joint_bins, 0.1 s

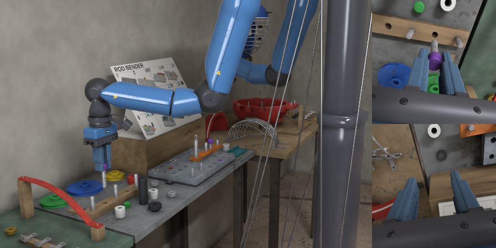R joints 10 12 94 0 -106 -16, 502 -289 181, 0 0 -100, -10 99 0, 48. L joints 31 10 90 0 -99 -25, 439 431 140, 1 0 -100, -10 99 0, 20. Torso joints 832. Base. Camera -472 1233 546, 58 -78 -23, -80 -59 -2

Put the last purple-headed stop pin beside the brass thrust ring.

128 128 128 128 128 128 130 123 123 136 128 125 133 0 128 128 128 128
